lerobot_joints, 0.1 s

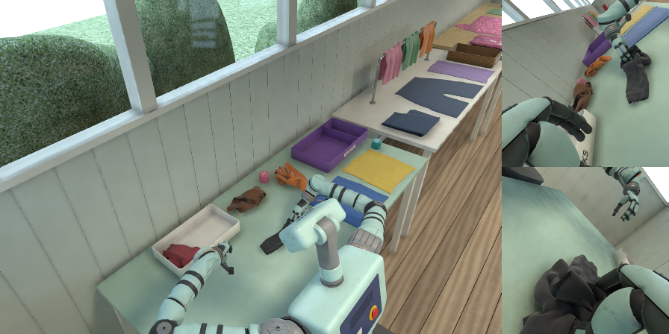R joints 24 72 -5 88 150 -96 -47, 467 -379 35, 4 23 -97, 17 96 23, 14, tips 13 28 104, 18 54 105, 4 54 105. L joints 96 67 -74 118 94 -40 25, 501 35 152, 12 -23 -97, -43 86 -26, 43, tips 13 -12 105, 18 -67 105, 4 -68 106. Torso joints 159. Base. Camera -221 643 1267, 55 -59 -59, -75 -66 -5
{"right_j1.pos": 24.3, "right_j2.pos": 72.4, "right_j3.pos": -5.3, "right_j4.pos": 87.6, "right_j5.pos": 149.9, "right_j6.pos": -96.1, "right_j7.pos": -47.5, "right_grip.pos": 17, "right_thumb_x.pos": 13.4, "right_thumb_y.pos": 27.5, "right_thumb_z.pos": 103.7, "right_index_x.pos": 17.7, "right_index_y.pos": 53.5, "right_index_z.pos": 104.9, "right_middle_x.pos": 3.9, "right_middle_y.pos": 54.0, "right_middle_z.pos": 104.6, "left_j1.pos": 95.6, "left_j2.pos": 67.1, "left_j3.pos": -73.8, "left_j4.pos": 118.3, "left_j5.pos": 94.0, "left_j6.pos": -39.9, "left_j7.pos": 25.5, "left_grip.pos": 54, "left_thumb_x.pos": 12.6, "left_thumb_y.pos": -11.6, "left_thumb_z.pos": 104.8, "left_index_x.pos": 17.8, "left_index_y.pos": -67.4, "left_index_z.pos": 105.4, "left_middle_x.pos": 3.9, "left_middle_y.pos": -67.8, "left_middle_z.pos": 105.6, "t1.pos": 158.6, "forward.pos": 0.0, "left.pos": 0.0, "turn_left.pos": 0.0}

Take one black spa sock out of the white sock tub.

{"right_j1.pos": 24.4, "right_j2.pos": 72.9, "right_j3.pos": -5.4, "right_j4.pos": 88.0, "right_j5.pos": 149.3, "right_j6.pos": -96.0, "right_j7.pos": -47.0, "right_grip.pos": 38, "right_thumb_x.pos": 12.4, "right_thumb_y.pos": 17.7, "right_thumb_z.pos": 104.6, "right_index_x.pos": 17.7, "right_index_y.pos": 59.5, "right_index_z.pos": 105.4, "right_middle_x.pos": 3.3, "right_middle_y.pos": 59.4, "right_middle_z.pos": 105.2, "left_j1.pos": 95.6, "left_j2.pos": 67.1, "left_j3.pos": -73.8, "left_j4.pos": 118.3, "left_j5.pos": 94.0, "left_j6.pos": -39.9, "left_j7.pos": 25.5, "left_grip.pos": 54, "left_thumb_x.pos": 12.7, "left_thumb_y.pos": -11.3, "left_thumb_z.pos": 104.8, "left_index_x.pos": 17.8, "left_index_y.pos": -67.6, "left_index_z.pos": 105.4, "left_middle_x.pos": 3.5, "left_middle_y.pos": -67.1, "left_middle_z.pos": 105.6, "t1.pos": 158.6, "forward.pos": 0.2, "left.pos": 0.0, "turn_left.pos": 0.0}
